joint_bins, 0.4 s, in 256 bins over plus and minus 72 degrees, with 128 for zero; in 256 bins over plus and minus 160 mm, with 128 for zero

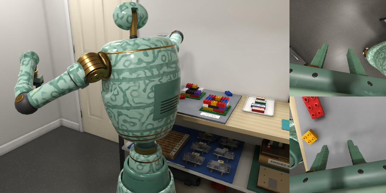R joints -50 116 36 125 109 -75 45, 383 -327 87, -1 -2 -100, 52 -85 1, 45. L joints 51 48 -22 106 111 -141 41, 520 357 167, 26 0 -97, -64 -75 -17, 45. Torso joints 308. Base. Camera -722 719 571, 67 -66 -35, -70 -71 -1

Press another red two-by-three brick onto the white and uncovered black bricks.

115 159 133 111 131 145 126 105 128 128 128 128 128 128 128 105 127 128 128 128
